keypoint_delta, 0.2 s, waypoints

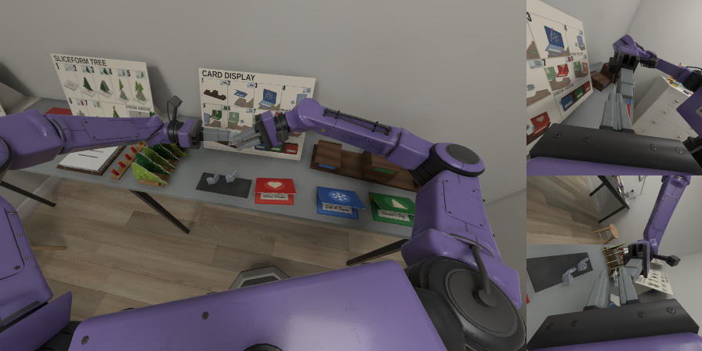R -74 388 384, -93 34 -15, -36 -91 21, 19. L -119 382 406, 99 12 3, 6 -27 -96, 0. Base. Camera 576, 0 83 56, 100 0 0

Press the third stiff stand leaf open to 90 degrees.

R521491504501501500501501500 L500501500501496496501499505 B500500500
